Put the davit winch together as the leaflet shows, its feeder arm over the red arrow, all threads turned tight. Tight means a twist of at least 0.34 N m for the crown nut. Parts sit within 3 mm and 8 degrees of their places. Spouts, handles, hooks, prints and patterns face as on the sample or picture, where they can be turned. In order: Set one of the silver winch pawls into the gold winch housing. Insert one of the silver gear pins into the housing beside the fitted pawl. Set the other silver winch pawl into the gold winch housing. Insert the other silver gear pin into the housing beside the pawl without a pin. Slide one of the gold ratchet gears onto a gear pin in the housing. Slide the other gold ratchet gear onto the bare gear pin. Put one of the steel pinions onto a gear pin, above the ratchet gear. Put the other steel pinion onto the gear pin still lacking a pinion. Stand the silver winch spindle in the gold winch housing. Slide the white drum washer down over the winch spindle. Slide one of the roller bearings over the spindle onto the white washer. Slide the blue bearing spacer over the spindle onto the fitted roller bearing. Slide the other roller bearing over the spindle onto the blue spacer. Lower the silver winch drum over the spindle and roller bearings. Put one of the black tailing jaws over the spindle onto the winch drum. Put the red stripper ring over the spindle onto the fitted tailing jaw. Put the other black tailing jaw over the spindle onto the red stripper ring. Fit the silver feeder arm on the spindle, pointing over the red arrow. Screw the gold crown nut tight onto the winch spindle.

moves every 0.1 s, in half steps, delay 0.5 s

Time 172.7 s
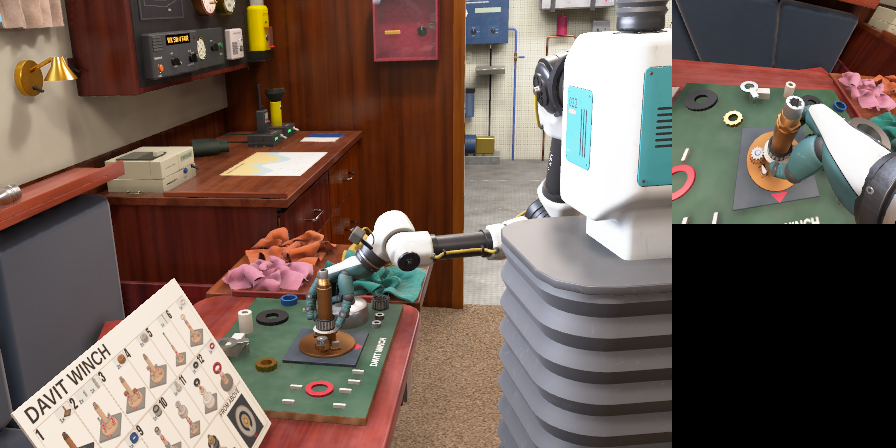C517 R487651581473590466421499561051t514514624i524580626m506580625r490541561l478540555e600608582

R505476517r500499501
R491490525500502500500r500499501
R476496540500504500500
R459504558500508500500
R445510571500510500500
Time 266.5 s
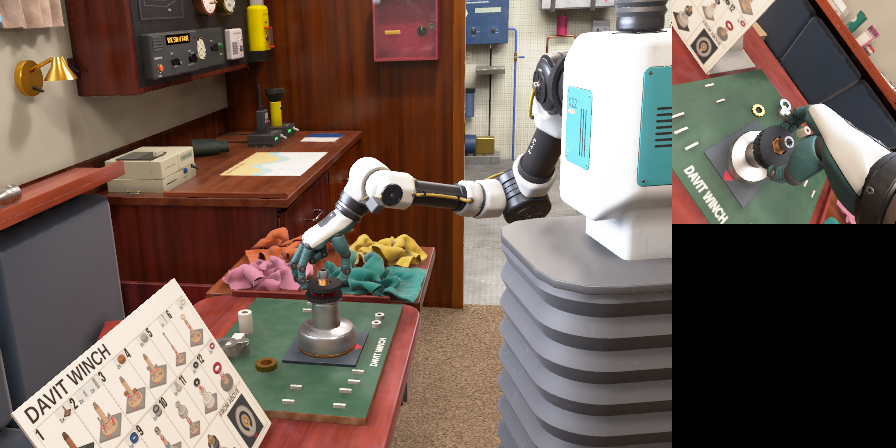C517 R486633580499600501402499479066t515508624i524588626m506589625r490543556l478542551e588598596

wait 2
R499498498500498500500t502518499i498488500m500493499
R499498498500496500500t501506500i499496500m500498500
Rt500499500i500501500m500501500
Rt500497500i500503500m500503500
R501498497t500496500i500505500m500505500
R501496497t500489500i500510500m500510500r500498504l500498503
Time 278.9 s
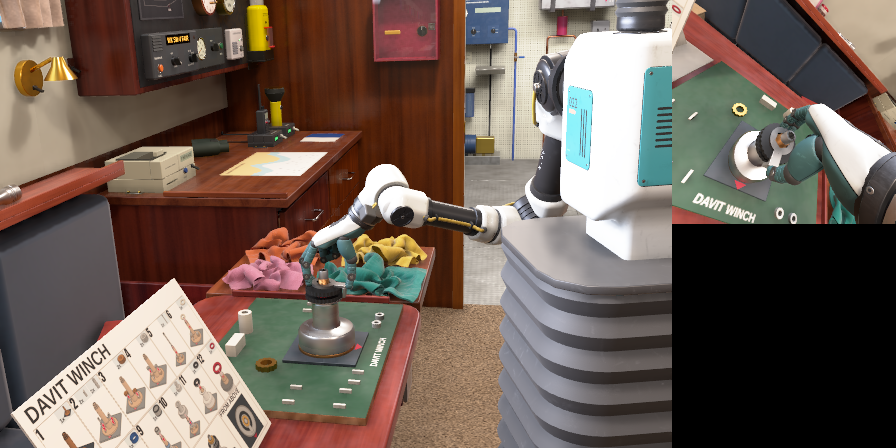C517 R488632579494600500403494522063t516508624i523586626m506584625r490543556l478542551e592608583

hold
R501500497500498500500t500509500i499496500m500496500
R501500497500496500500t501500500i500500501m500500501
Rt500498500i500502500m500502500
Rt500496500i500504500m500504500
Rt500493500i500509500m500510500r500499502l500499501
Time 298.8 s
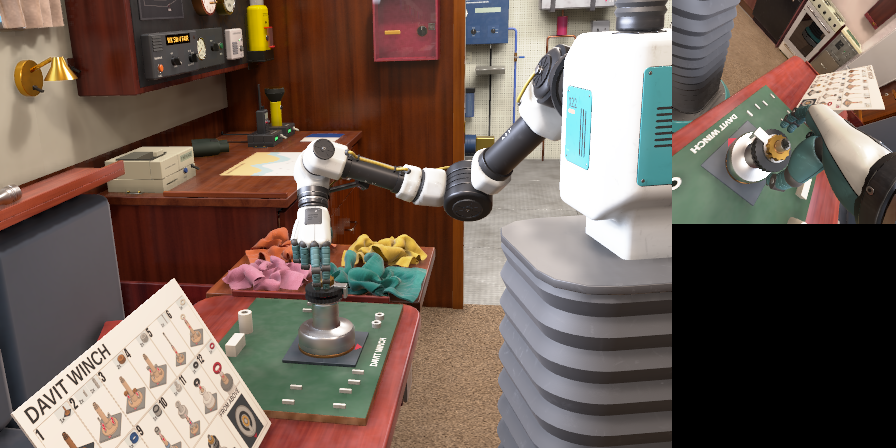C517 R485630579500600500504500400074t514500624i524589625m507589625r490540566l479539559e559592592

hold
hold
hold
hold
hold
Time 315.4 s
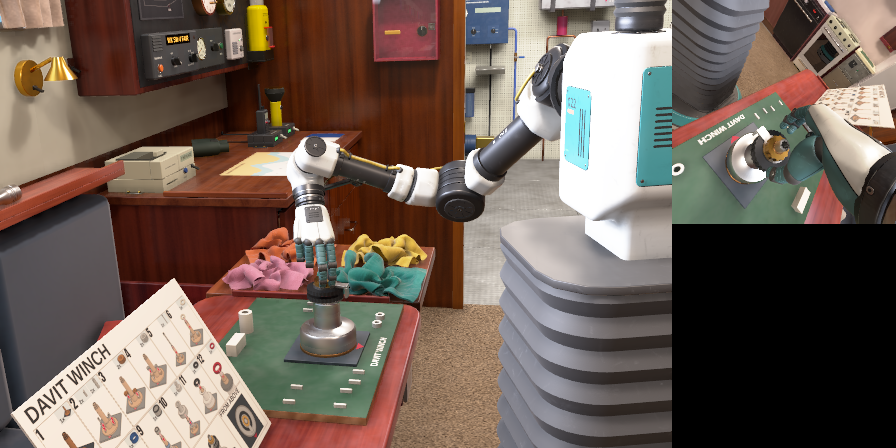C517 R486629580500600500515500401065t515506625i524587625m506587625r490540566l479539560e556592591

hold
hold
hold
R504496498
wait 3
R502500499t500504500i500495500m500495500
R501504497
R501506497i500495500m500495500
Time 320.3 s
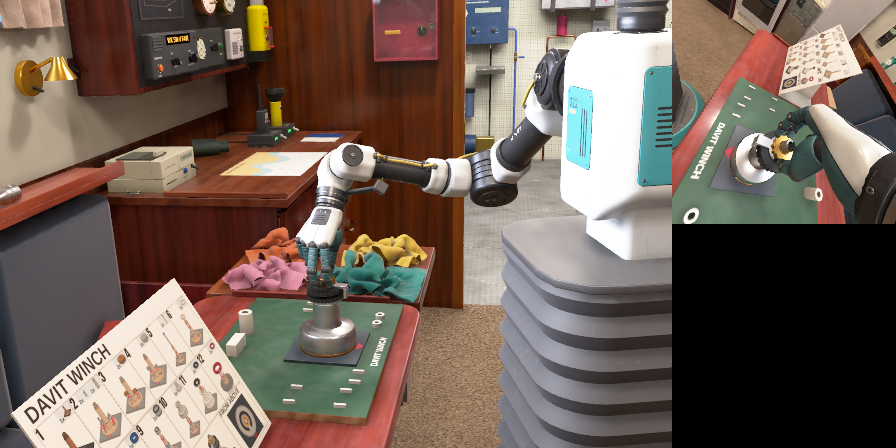C517 R488631579501600500459500409032t505523623i527567625m506573625r490543556l478541551e573589603

R497496497503482501500t499498500i501502500m500502500
R498496496503490501500t499496500i500504500m500504500
R501496497t502490500i500511500m500511500r500499502l500499501
Rt506479499i498521500m500520500r500498504l501497503
R504498498500500500500t507484500i498518500m500514500r500499503l501498505
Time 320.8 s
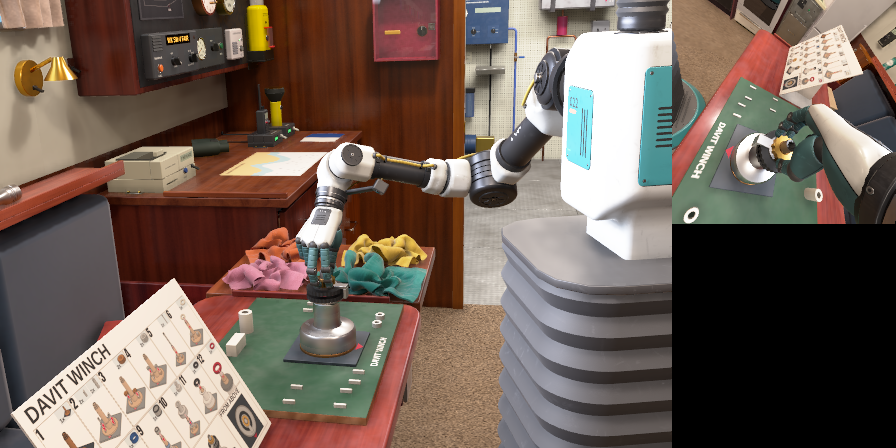C517 R487631579500600499464500407033t507522624i527567625m506573625r490543556l478541551e572589602

Rt506492500i497511500m500505500r500499506l500499503
R501492497t503501501i498503500l500500502
R499482498r500499505l500500502
R500466500r500500502
R500452500t501501500r500500502l501500502
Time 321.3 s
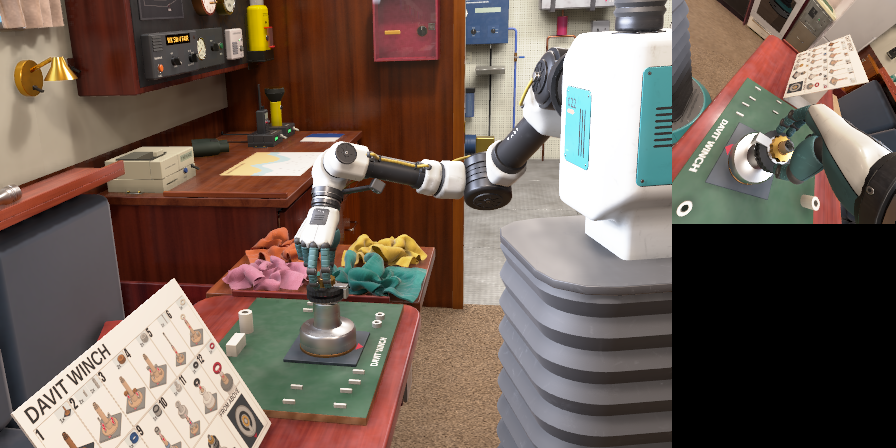C517 R487631579500600500468500405065t510506624i527583626m506589626r490541559l479539553e571590601

R499444509500502500500
R499442529500508500500l500500502
R498446553500514500500
R497450575500518500500
R495458587500520500500
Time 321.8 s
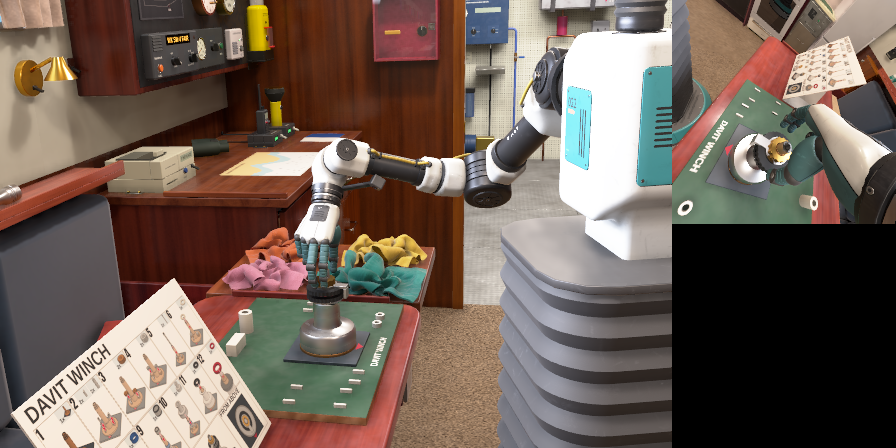C517 R487627579500600500468500405071t514504625i524590626m506590626r490540565l478539557e570587603

R495468582500516500500
R496480562500512500500
R495488541
R498492522500504500500
R501496508
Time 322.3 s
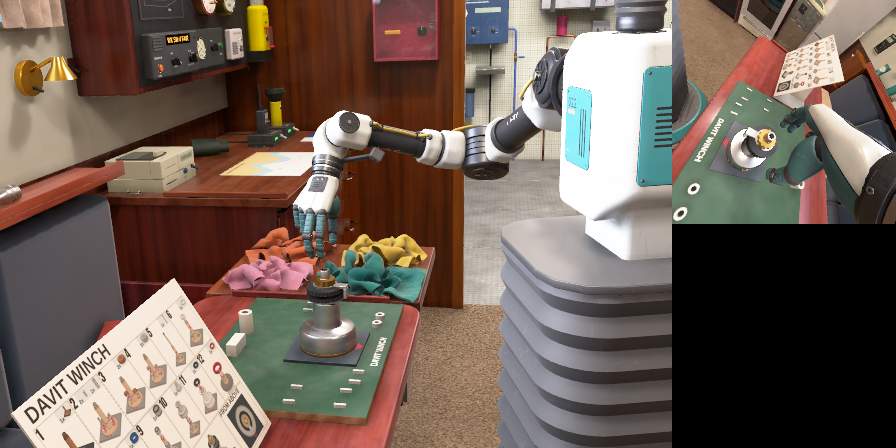C517 R486614591500600500459500409070t515505624i524590626m506590626r490541566l478539559e573572614

hold
hold
hold
hold
hold
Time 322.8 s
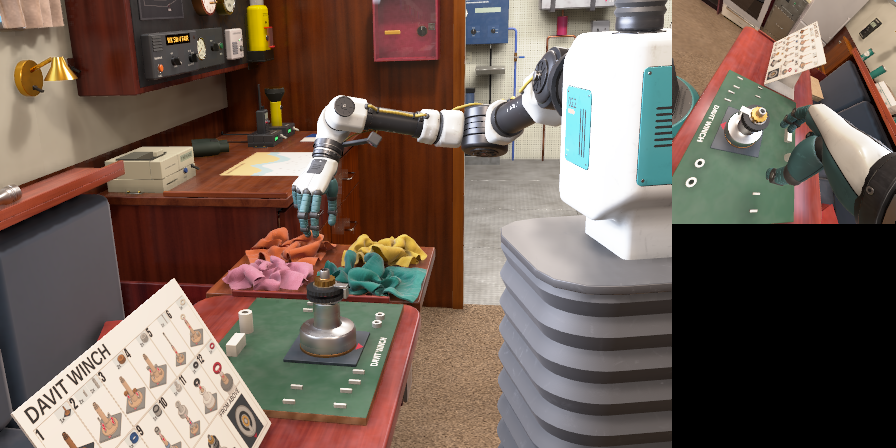C517 R485611604500600500452500412070t515505624i524590626m506590626r490541566l478539559e573566617

R500496496
hold
hold
hold
hold
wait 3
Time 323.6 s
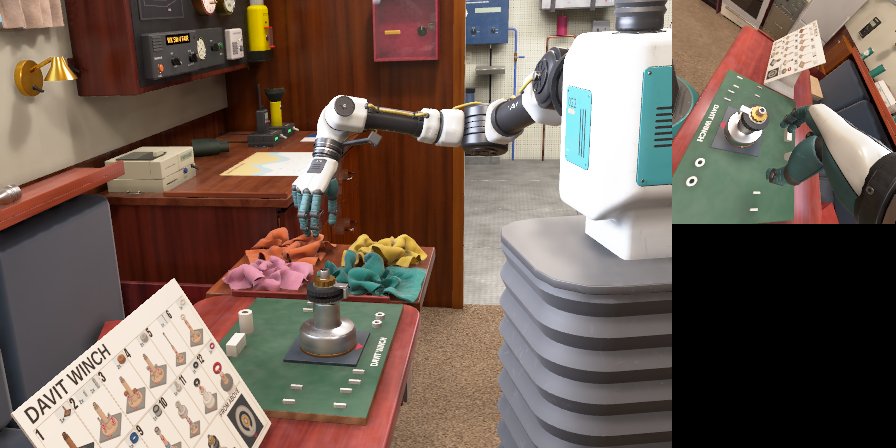C517 R485611604500600500452500412070t515505624i524590626m506590626r490541566l478539559e573567617

R501498497
hold
hold
hold
hold
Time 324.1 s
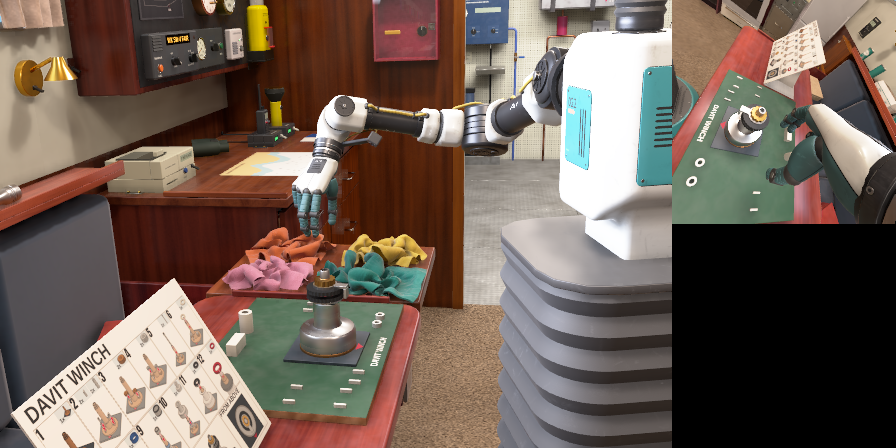C517 R485611604500600500452500412070t515505624i524590626m506590626r490541566l478539559e573567617

hold
hold
hold
hold
hold
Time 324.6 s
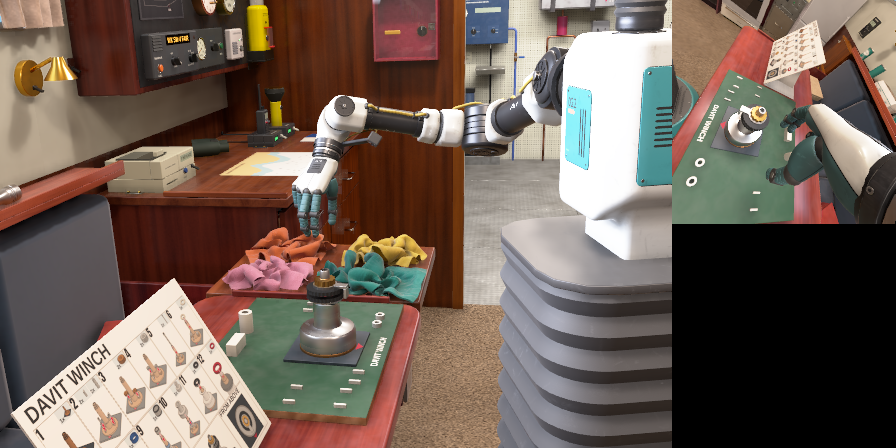C517 R485611604500600500452500412070t515505624i524590626m506590626r490541566l478539559e573567617

done
